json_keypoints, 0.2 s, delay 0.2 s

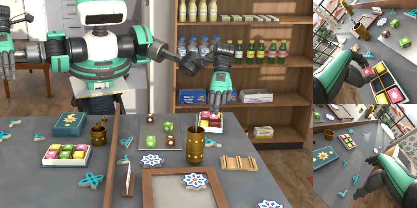R 445 -396 229, 0 0 -100, 100 0 0, 96, tips 15 -12 123, 21 106 124, 4 106 125, -13 107 122, -28 104 102. L 712 280 89, -1 0 -100, -85 53 0, 26, tips 15 -25 124, 24 -65 125, 7 -67 125, -10 -43 56, -22 -42 51. Base. Camera 1724 -333 602, -86 33 -39, 35 93 0
{"right": {"points": [445.1, -395.8, 349.3, 387.1, -395.8, 229.3, 503.1, -395.8, 229.3], "thumb": [15.0, -12.0, 123.1], "index": [21.1, 105.6, 124.2], "middle": [4.0, 106.3, 125.3], "ring": [-12.5, 106.7, 121.6], "little": [-28.1, 104.4, 102.2]}, "left": {"points": [712.7, 279.9, 209.4, 692.6, 291.7, 89.5, 731.7, 267.4, 89.4], "thumb": [15.0, -24.9, 124.1], "index": [24.3, -65.0, 125.5], "middle": [6.6, -66.8, 125.2], "ring": [-10.0, -43.2, 55.7], "little": [-21.9, -41.6, 50.8]}, "base": [0.0, 0.0, 0.000]}

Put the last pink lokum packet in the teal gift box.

{"right": {"points": [445.1, -395.8, 349.3, 386.9, -395.8, 229.3, 502.9, -395.8, 229.2]}, "left": {"points": [718.0, 286.8, 196.1, 705.6, 294.9, 76.0, 732.3, 279.0, 76.2], "thumb": [16.0, -33.7, 122.2], "index": [22.6, -59.4, 124.5], "middle": [6.4, -64.2, 124.3], "ring": [-10.2, -43.5, 55.4], "little": [-21.2, -40.8, 51.4]}, "base": [0.1, 0.0, 0.000]}
